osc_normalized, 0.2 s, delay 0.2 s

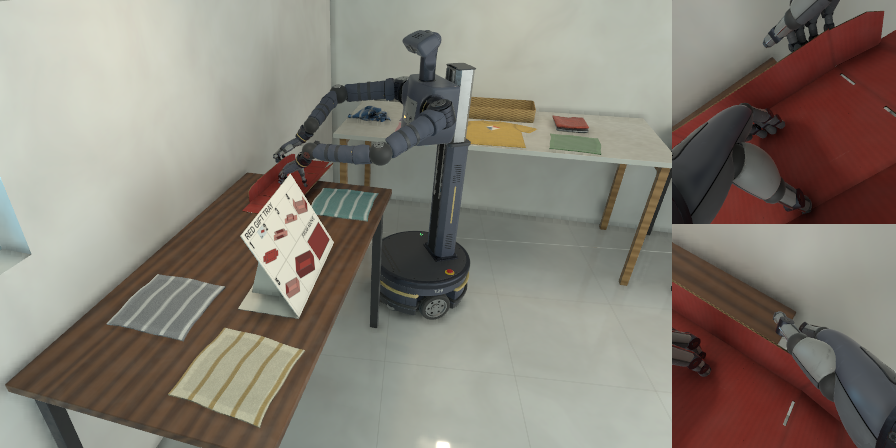R 690 -90 827, 14 25 -96, 91 -41 3, 0, tips 64 96 80, 23 80 104, 5 84 111, -13 78 106, -32 68 91. L 675 44 798, -8 -18 -98, -80 60 -5, 94, tips 15 8 124, 21 -101 125, 4 -101 126, -12 -102 121, -28 -101 104. Base. Camera 919 1997 1703, -19 -85 -50, -97 22 -1

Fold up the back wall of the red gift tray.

[-0.031, 0.028, -0.008, 0.043, -0.031, -0.006, 1.00, 0.000, 0.000, 0.000, 0.000, 0.000, 0.000, 0.000, 0.000, 0.000, 0.000, 0.000, 0.000, 0.000, 0.000, 0.000, 0.000, 0.000, 0.000, 0.000, 0.000, 0.000, -0.89, 0.000, 0.000, 0.000, 0.000, 0.000, 0.000, 0.002, 0.003, -0.006, 0.000, 0.000, 0.000, 0.000, 0.000, 0.000, 0.000, 0.000, 0.000]
